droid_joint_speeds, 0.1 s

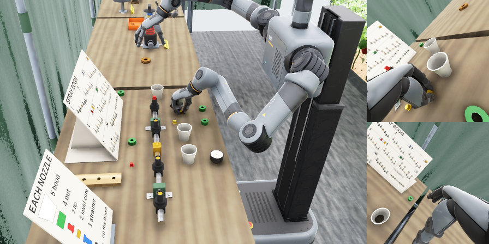R joints 64 85 -50 92 -96 65 -161, 615 -290 1087, 0 -2 -100, 99 10 0, 96, tips 17 -13 122, 29 106 123, 6 107 125, -18 107 121. L joints 39 32 -64 117 18 -78 58, 491 -44 867, 0 0 -100, -92 40 0, 4, tips 16 -35 123, 24 -57 125, 6 -55 124, -13 -40 63. Torso joints 641. Base. Camera 622 1250 1716, -9 -81 -57, -100 9 2

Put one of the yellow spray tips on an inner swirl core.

[0.00, 0.00, 0.00, 0.00, 0.00, 0.00, 0.00, 0.00, 0.000, 0.000, 0.000, 0.000, 0.000, 0.000, 0.000, 0.000, 0.000, 0.000, 0.000, 0.000, 0.00, 0.00, 0.00, 0.00, 0.00, 0.00, 0.00, 1.00, 0.007, -0.009, -0.009, 0.000, 0.010, -0.010, 0.000, 0.000, 0.000, 0.000, 0.000, -0.018, 0.000, 0.000, 0.000, 0.00]
